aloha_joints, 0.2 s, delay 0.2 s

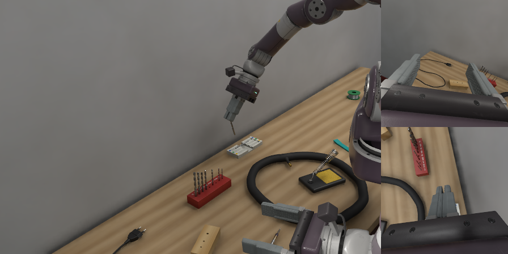R joints 11 42 61 35 -128 -45 -125, 570 -163 181, 26 52 -82, 95 -29 12, 3. L joints 102 64 32 119 -96 -81 149, 247 368 251, 100 4 -7, 5 -100 7, 94. Torso joints 916. Camera 13 945 796, 48 -75 -46, -86 -51 -7
[1.784, 1.113, 0.553, 2.081, -1.670, -1.418, 2.606, 1.00, 0.198, 0.725, 1.069, 0.606, -2.236, -0.791, -2.185, 0.04, 0.916]

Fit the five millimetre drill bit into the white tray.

[1.783, 1.113, 0.553, 2.081, -1.669, -1.419, 2.605, 1.00, 0.294, 0.779, 1.048, 0.627, -2.435, -0.637, -2.171, 0.00, 0.916]
